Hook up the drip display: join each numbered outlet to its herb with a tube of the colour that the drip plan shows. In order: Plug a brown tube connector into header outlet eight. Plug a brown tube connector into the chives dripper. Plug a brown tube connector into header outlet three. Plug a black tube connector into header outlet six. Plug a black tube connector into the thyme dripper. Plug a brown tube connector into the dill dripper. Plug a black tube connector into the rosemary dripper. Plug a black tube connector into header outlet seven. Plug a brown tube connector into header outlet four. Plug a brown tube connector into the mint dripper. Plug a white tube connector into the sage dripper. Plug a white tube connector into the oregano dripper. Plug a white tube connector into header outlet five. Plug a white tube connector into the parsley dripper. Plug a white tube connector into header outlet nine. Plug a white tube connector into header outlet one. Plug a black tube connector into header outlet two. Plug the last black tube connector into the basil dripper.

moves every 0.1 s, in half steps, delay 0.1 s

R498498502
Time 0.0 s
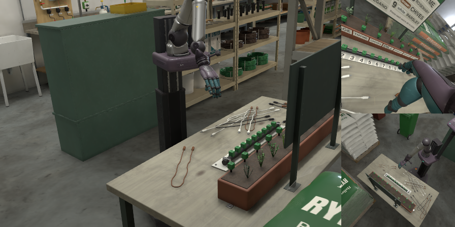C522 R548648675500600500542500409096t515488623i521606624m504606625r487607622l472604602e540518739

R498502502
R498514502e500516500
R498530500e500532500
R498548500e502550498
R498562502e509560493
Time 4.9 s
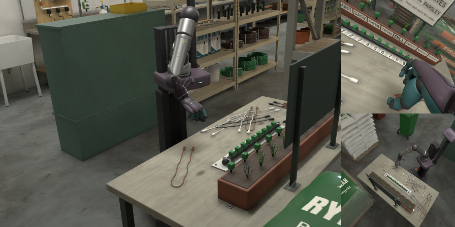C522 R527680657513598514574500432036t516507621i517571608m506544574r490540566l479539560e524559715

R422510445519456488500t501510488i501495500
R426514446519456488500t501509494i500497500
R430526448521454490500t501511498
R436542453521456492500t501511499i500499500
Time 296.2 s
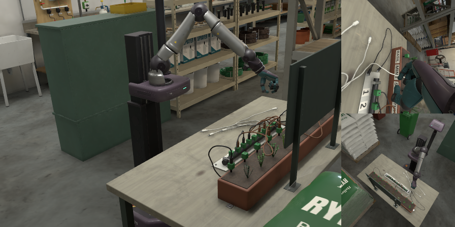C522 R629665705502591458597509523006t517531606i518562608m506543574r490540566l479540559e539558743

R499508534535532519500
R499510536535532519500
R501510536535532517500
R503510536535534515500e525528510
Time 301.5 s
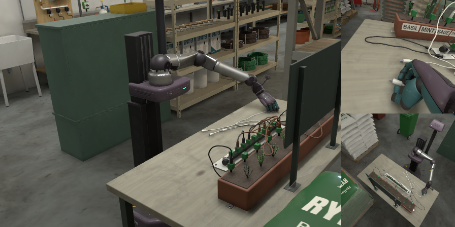C522 R652713763539591516539500408006t518532607i518563608m506543574r490540566l479540559e539635800

hold
hold
hold
R498496500
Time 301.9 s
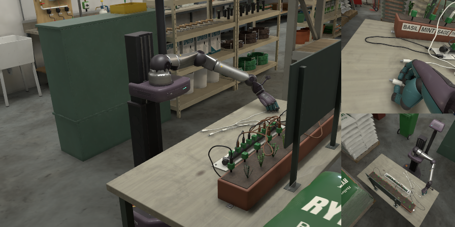C522 R652713763539591516539500408006t518532607i518563608m506543574r490540566l479540559e539635800

hold
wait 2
Rt500505499i501495500
hold
Rt500504500i500495500
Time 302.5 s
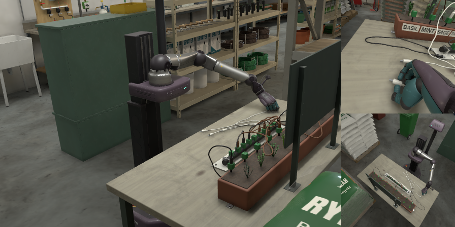C522 R652713763539591516539500408003t518534606i518561608m506543574r490540566l479540559e539634800

Rt500500499i500498499
Rt501507495i501492495m500500497r500501498l500500499
Rt502514491i503486491r500500497l500500497
Rt502516490i503485490m500500497
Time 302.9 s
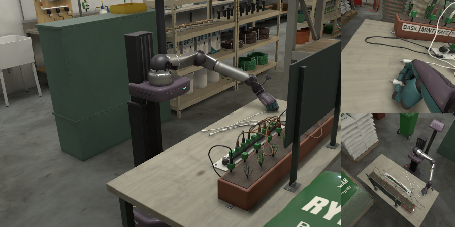C522 R652713763539591516539500408000t518536605i518558607m507543573r490540565l479540558e539634800

Rt502517490i504484490m500500497r500500497
Rt501513494i502487493m500500497r500500497l501501498
Rt500508497i501491496m500500497l501501498
Rt500506497i500492496m500500497r500500497l500501498
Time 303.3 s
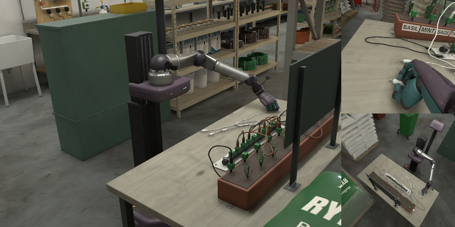C522 R652713763539591516539500408000t518536606i522558608m507543569r490540561l479540555e539634800

Rt501507496i498492496m500500497l500500498
Rm500500497r500501497l500500498
hold
Rm500501498l500501498
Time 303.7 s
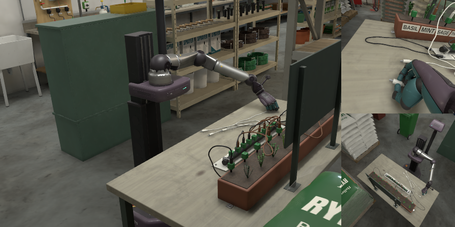C522 R652713763539591516539500408000t518536606i518558608m507543565r490540558l479541553e539634800

R498496498m500501498r499501499
R498486498
R498472498
R498454500m500501499r500501499
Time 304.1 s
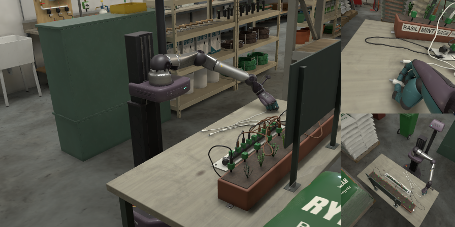C522 R652712763539591516539500408000t518536606i518558608m507544563r490541557l478542551e539634800

R498442502
R498430502
R496428500
R498446500
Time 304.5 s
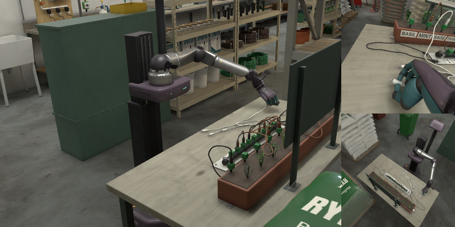C522 R652703763539591517539500408001t518536606i518558608m507545562r490542556l478542551e539628801

R498470498
R498488498
hold
hold
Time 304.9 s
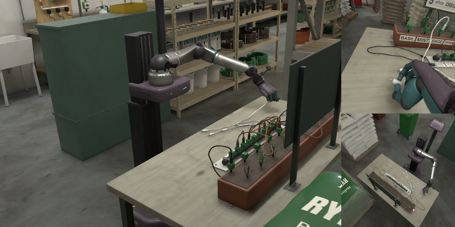C522 R652698763539591516539500408001t518536606i518558608m507545562r490542556l478542551e538623802

hold
B500504500
B501516500
B502529500
B503538500
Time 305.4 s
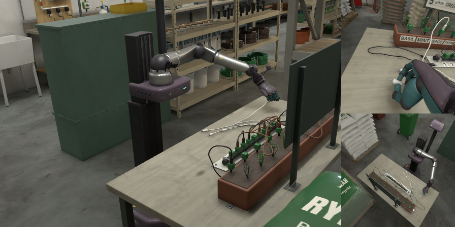C522 R653698764539591517539500408001t518536606i518558608m507545562r490542556l478542551e540623804

B503537500
B502528500
hold
hold
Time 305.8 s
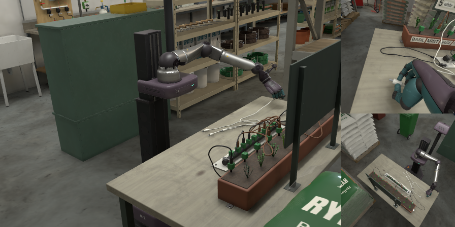C522 R665699776539591516539500408001t518536606i518558608m507545562r490542556l478542551e551623815

hold
hold
hold
hold
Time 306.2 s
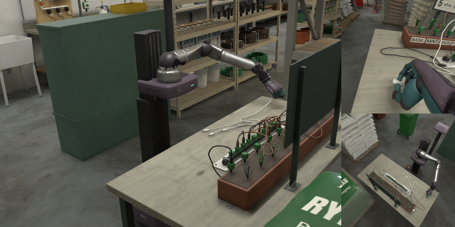C522 R664698775539591517539500408001t518536606i518558608m507545562r490542556l478542551e550623814

hold
hold
R473492484
R447488467
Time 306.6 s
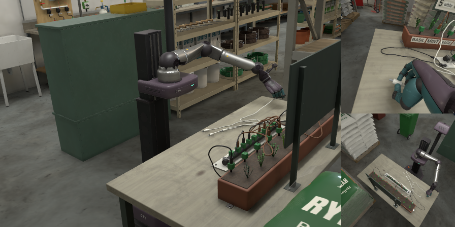C522 R664698775539591516539500408001t518536606i518558608m507545562r490542556l478542551e550623814

R416482447500502500500
R397478435500506500500i502491495r500501500
R386476426500512500500t500509495i502490493
R382476424500518500500t501511494i503488492
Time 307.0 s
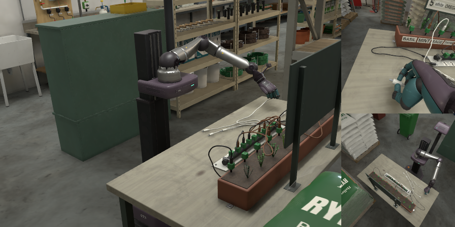C522 R652695767539591516537500407001t518536606i519558608m507545562r490543556l478542551e546614817

R382478420500522500500t501513492i503487491e458452517
R382478418500528502500t501515491i503485490e460470517
R385480416500530502500t501514492i503486491
R385480414500532500500t501515492i503485490
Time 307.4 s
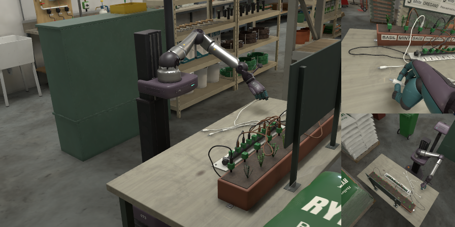C522 R630691752541591510523500403001t518536606i519558608m507545562r490543556l478542551e538603819

R387482414500534500500t502516491i503484489
R387482414500534500500t501515492i503485490r500500499
R387482414500534502500t501512494i502487492
R387482414498534502500t501511494i503488493
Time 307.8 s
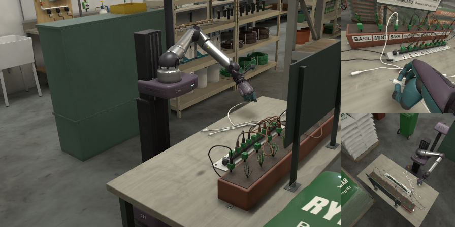C522 R612689738542591503505501400001t518536606i519558608m507545562r490543556l478542551e535598820

R387482412498534500500t501512494i503487492
R389482415500534500500t501511494i499488492
R389484413500534500500t501507496i498493495l500501499e507482489
R389484413500534500500
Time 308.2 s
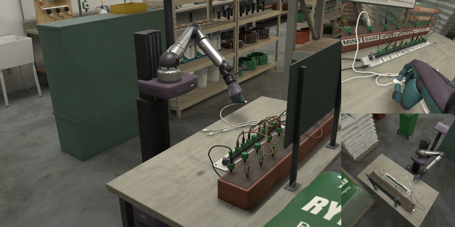C522 R596686726542590495488500401001t518536606i521557608m507545562r490543556l478542551e534595819

R389488409500534502500
R391490407500534500500
R396494403500534500500
R398500401500534500500
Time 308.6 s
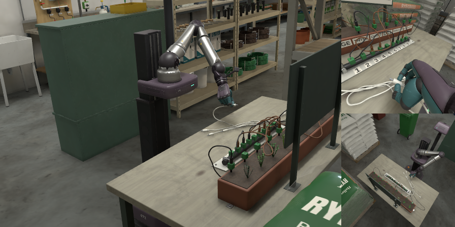C522 R579684711541591487470500405001t518536606i518558607m507545562r490543555l478542550e538589814

R402504398500534502500
R404506396500534502500
R407508392498534500500
R407510392498534500500
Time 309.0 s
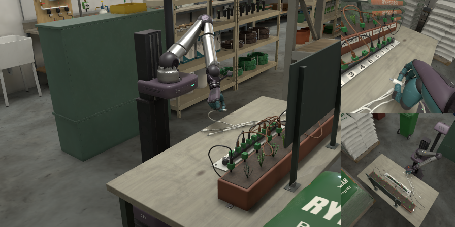C522 R563685695537591480452500412001t518536606i518558607m507545562r490543555l478542550e550580797

R409512390500534500500
R409512390500532500500
R409512390500532500500
R409512390500534500500
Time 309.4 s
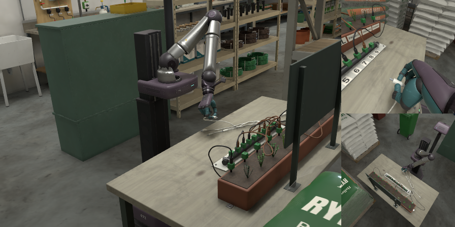C522 R548687677533591473437500423001t518536606i518558607m507545562r490543555l478542550e559570767

R409512392500534500500
R409512392500534500500
R409514392498534500500
R409514392498532500500
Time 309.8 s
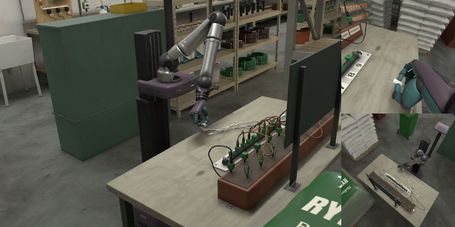C522 R534689659527591468423500436001t518536606i518558607m507545562r490543555l478542550e562570741

R409512392500528500500t500508496i502490494l500499501
R409512392500524500500t500510495i502489493
R414510399500518500500t500509496i502490494
R423510409500514500500t500510495i502489493
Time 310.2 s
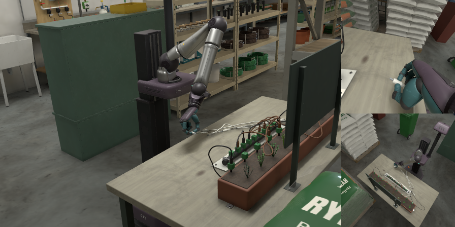C522 R519691641522591464414500449001t518536606i518558607m507545562r490543555l478542551e560574721

R434508424t501512494i503487492
R447506437t501514493i503486491
R463502459498502500500t500510495i502489493
Rt500506497i502492495
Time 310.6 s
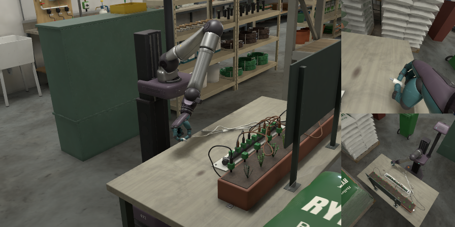C522 R509693629520591463412500453001t518536606i518558607m507545562r490543555l478542551e553576705

hold
hold
hold
hold
